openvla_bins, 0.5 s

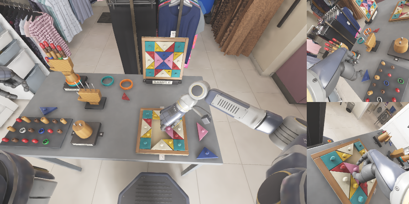R 72 121 626, 0 58 82, -92 32 -22, 14, tips 15 27 124, 15 69 125, 7 43 69, -10 41 62, -22 40 56. L -514 -37 510, 0 58 82, -60 65 -46, 14, tips 15 -27 124, 15 -68 125, 7 -44 74, -10 -40 66, -21 -39 59. Base. Head 2 55. Camera 618, 0 -57 -82

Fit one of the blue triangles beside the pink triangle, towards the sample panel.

161 103 98 128 154 164 41 128 127 128 128 127 128 128 128 130 128 128 129 128 128 129 113 140 168 129 123 122 38 128 128 128 128 128 128 128 128 128 128 128 128 128 128 128 128 128 128 128 128
